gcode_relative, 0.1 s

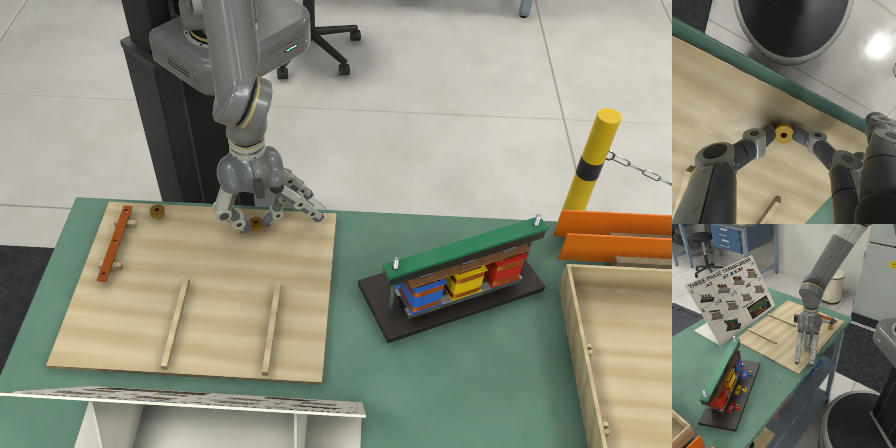R 377 -203 833, 0 0 -100, 42 91 0, 20, tips 0 -23 175, 30 110 168, 0 20 177, -30 110 169. Base. Camera 1080 -723 1795, -46 48 -75, 72 70 1

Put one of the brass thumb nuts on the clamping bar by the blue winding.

G91 G1 X1.2 Y0.2 Z6.6 A0.0 B0.0 C0.0 S5.5
M100 (index) 0.0 -1.1 0.8
M100 (ring) 0.0 -1.4 0.6
